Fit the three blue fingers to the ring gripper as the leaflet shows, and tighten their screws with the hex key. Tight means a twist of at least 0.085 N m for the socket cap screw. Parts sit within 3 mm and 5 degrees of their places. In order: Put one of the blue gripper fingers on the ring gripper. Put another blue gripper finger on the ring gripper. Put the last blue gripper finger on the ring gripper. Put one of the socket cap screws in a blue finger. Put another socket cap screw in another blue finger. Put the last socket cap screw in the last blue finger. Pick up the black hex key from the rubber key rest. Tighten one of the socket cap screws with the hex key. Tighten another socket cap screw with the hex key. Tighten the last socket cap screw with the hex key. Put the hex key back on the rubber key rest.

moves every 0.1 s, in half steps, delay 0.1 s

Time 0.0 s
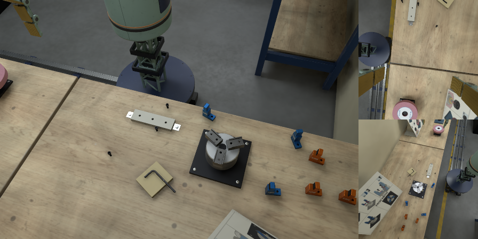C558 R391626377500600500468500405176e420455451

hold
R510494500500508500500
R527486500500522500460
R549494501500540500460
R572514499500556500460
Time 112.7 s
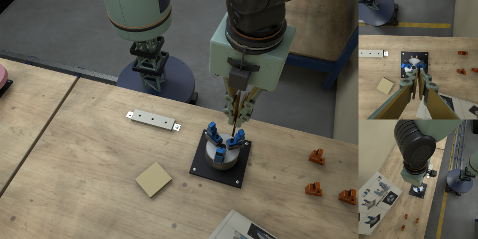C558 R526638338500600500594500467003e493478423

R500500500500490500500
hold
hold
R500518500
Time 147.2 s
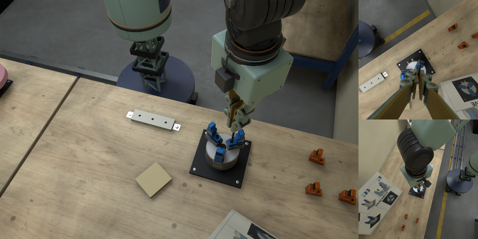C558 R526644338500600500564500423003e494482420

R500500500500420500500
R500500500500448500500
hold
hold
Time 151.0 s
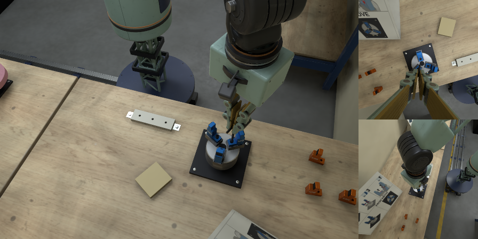C558 R526646338500600501439499579003e494483419

R500502500498584500500
R500502498500586498500
R500500500500586498500
R500500500500586500500
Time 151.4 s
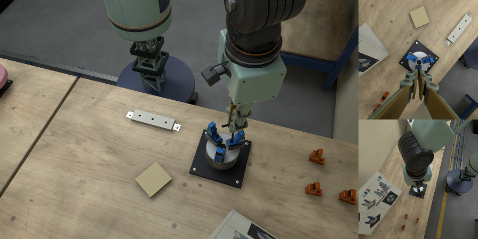C558 R526646338500600500496500600003e494482419

R500500500500586500500
R500500498498586500500
R500500498498582500500
R500502500498554500500
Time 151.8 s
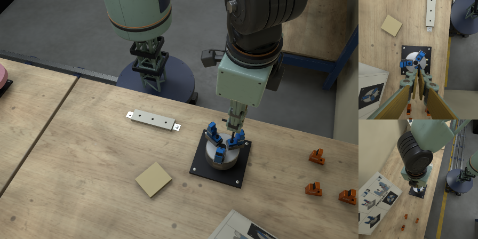C558 R526646338500600501554500584004e494483419

hold
hold
hold
R500502500498476500500
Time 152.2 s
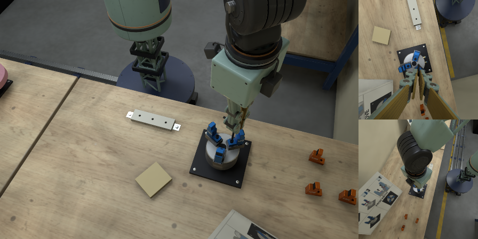C558 R527646338500600501566499575005e494483419

R500502500498454500500
R498502500498462500500
R500498500
R500480500500496500500
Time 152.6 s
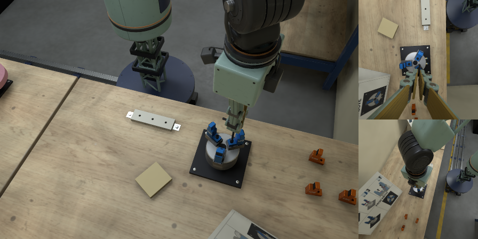C558 R526646338501600500548500588003e494482419

R500462500500492502500
R498464502500466502500
R496484501500436500500
R494498499502420500500
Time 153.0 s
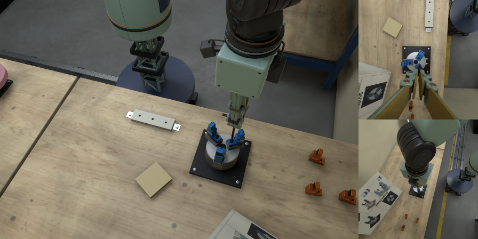C558 R526640338500600499532501595003e493479422

R494498501502418500500
R496498501500418500500
R495498503500420500500
R495498503500420500500
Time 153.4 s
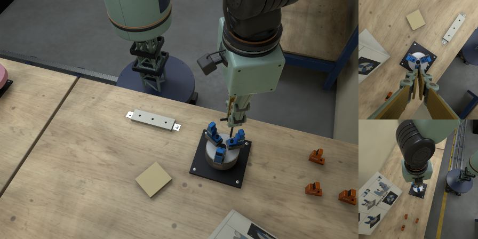C558 R525640338500600500473500596003e492479422

R494498501500418500500
R494500501500418500500
R493500503500418500500
R495498503500418500500
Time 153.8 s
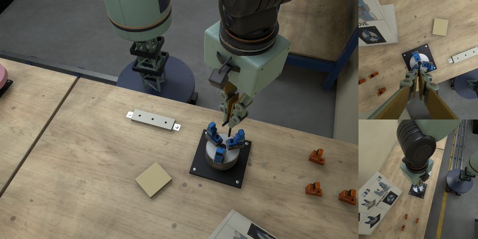C558 R524640338500600500424500565003e491478423

R495498503500418502500
R495498503500418502500
R496500501500418500500
R494498501502420500500
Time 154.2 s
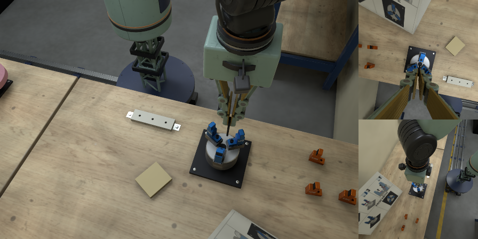C558 R523639339500600500400500510003e491478423

R494498501502420500500
R495498503500418500500
R495498503500418500500
R495500503500418500500
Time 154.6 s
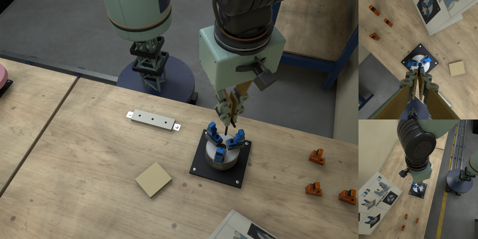C558 R522639339500600500412500453003e490477423

R496500501500418500500
R494498501500418500500
R494496501500418500500
R494498501500418500500
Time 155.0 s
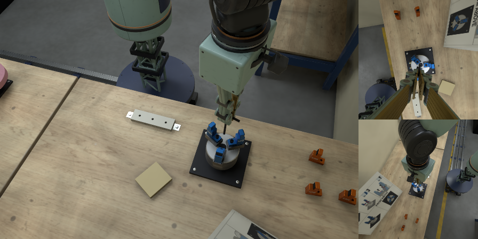C558 R520639340500600500454500411003e489477423

R495498503500418500500
R495498503500418500500
R496498501500418500500
R494498501500418500500
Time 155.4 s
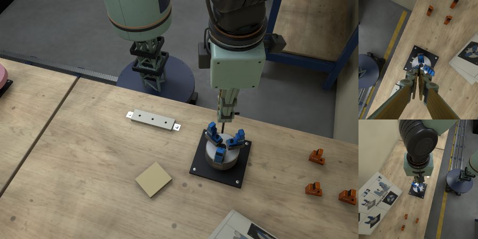C558 R519638340500600500520500402003e489476424

R494498501500420500500
R493498503500418500500
R493498503500418500500
R495500503500418500500
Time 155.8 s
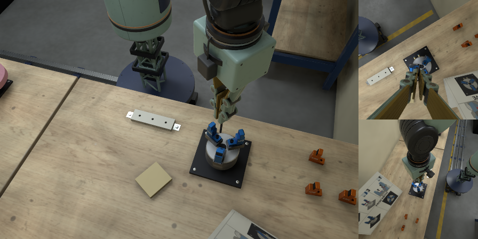C558 R518638341500600500567500425003e488476424

R496498501500428500500
R496500501500440500500
R496500501500460500500
hold
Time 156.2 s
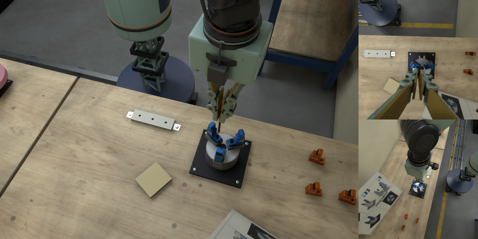C558 R517638341500600500594500466003e488475425

hold
R500502500500500500500
R500516500
R500532500
